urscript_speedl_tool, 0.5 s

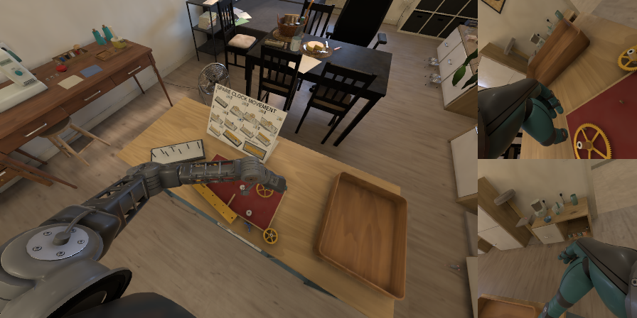R 503 494 -317, 26 57 78, 83 29 -49, 96, tips 15 -12 123, 21 106 124, 4 106 125, -13 107 122. L 155 678 264, 11 95 30, -94 1 33, 27, tips 15 -26 124, 24 -68 125, 6 -68 125, -10 -40 66. Base. Head 36 59. Camera 787, 0 85 52, 100 0 0

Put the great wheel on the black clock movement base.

speedl(in_tool([0.000, 0.000, 0.000, 0.00, 0.00, 0.00]), a=5) # right
rq_move(0) # right
set_thumb([0.000, 0.000, 0.000]) # right
set_index([0.000, 0.000, 0.000]) # right
set_middle([0.000, 0.000, 0.000]) # right
set_ring([0.000, 0.000, 0.000]) # right
speedl(in_tool([0.001, -0.001, 0.002, 0.00, -0.02, 0.03]), a=5) # left
rq_move(183) # left
set_thumb([0.000, 0.000, 0.000]) # left
set_index([0.000, 0.000, 0.000]) # left
set_middle([0.000, 0.000, 0.000]) # left
set_ring([0.000, 0.000, 0.000]) # left
set_base([0.000, 0.000, 0.000])
set_head([0.00, 0.00])
